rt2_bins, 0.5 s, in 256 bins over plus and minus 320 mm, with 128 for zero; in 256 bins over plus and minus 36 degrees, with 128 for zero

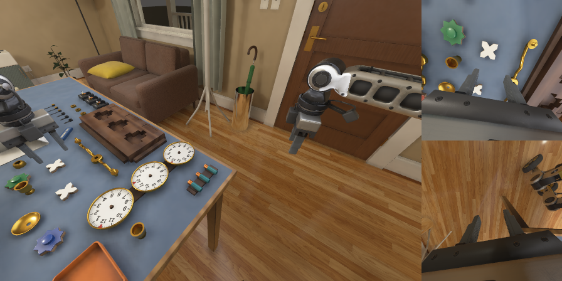R 430 -331 101, 0 0 -100, -86 52 0, 50. L 545 404 82, -1 -1 -100, 68 -73 0, 55. Base. Camera 122 -15 441, 73 -13 -67, -18 -98 0

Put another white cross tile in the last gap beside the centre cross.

0 128 128 128 128 128 128 138 136 142 114 129 128 131 127 128 128 128
